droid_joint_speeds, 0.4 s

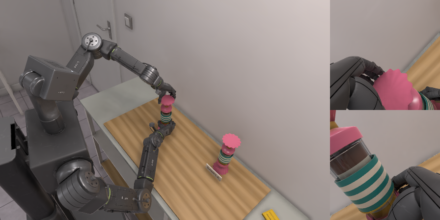R joints 32 5 -57 84 -14 -30 124, 566 162 78, 27 91 -30, 96 -28 0, 56, tips 13 9 104, 17 77 107, 3 77 105, -11 75 102, -23 76 91. L joints 126 38 -125 106 78 -59 74, 567 161 242, -1 0 -100, -100 -7 1, 73, tips 11 2 105, 18 -85 105, 3 -82 105, -10 -80 102, -23 -79 90. Torso joints 716. Base. Camera 134 -605 1016, 35 63 -69, 89 -45 4

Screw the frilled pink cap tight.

[0.00, 0.00, 0.00, 0.00, 0.00, 0.00, 0.00, 0.49, 0.000, 0.000, 0.000, 0.000, 0.000, 0.000, 0.000, 0.000, 0.000, 0.000, 0.000, 0.000, 0.000, 0.000, 0.000, -0.64, 0.21, 0.72, -0.62, 1.46, -0.06, -3.31, 0.28, 0.000, 0.000, 0.000, 0.000, 0.000, 0.000, 0.000, 0.000, 0.000, 0.000, 0.005, 0.000, 0.000, 0.000, 0.000, 0.000, 0.000, 0.000, 0.000]
